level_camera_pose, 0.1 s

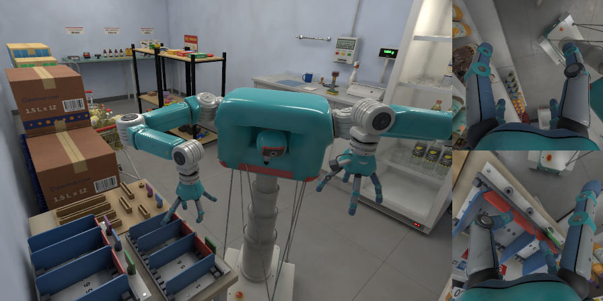R -93 551 652, 1 100 1, 64 0 -77, 63, tips 0 -38 123, 93 0 112, 0 38 123, -96 0 109. L 334 394 559, 0 100 0, -96 0 29, 126, tips 0 73 123, 73 0 123, 0 -73 123, -73 0 123. Base. Camera 1485, 1 45 89, 100 -3 0
R477638413501600501564500423063t500500500i500500500m500500500r500500500 L583599390500600500404500529126t500500500i500500500m500500500r500500500 B500500500

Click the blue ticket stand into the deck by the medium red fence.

R468638422501600501563500423063i502500498m500501500
